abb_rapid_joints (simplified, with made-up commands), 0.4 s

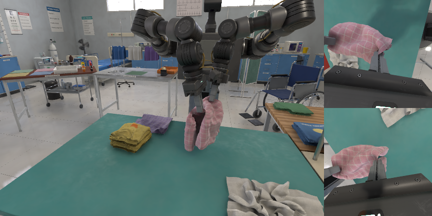R joints 109 9 -109 78 -65 29 94, 582 -37 1016, -4 24 -97, 94 -32 -12, 2. L joints 114 8 -101 118 -68 5 91, 445 17 1015, 17 -14 -97, -92 32 -21, 3. Torso joints 721. Base. Camera 1242 -55 1277, -91 -18 -37, -19 98 0
T_ROB_R: MoveAbsJ [108.9,8.8,-108.7,77.9,-64.7,28.6,93.5], v10, fine, tool0;
T_ROB_R: g_MoveTo 1.8;
T_ROB_L: MoveAbsJ [113.6,8.2,-101.4,118.3,-67.7,4.6,91.5], v10, fine, tool0;
T_ROB_L: g_MoveTo 2.6;
Set_torso [720.9];
Set_base [0.0,0.0,0.0];

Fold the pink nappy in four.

T_ROB_R: MoveAbsJ [107.9,12.2,-106.8,77.3,-66.4,27.7,101.3], v60, fine, tool0;
T_ROB_R: g_MoveTo 1.1;
T_ROB_L: MoveAbsJ [115.3,6.6,-103.8,114.7,-69.1,4.3,76.3], v60, fine, tool0;
T_ROB_L: g_MoveTo 3.3;
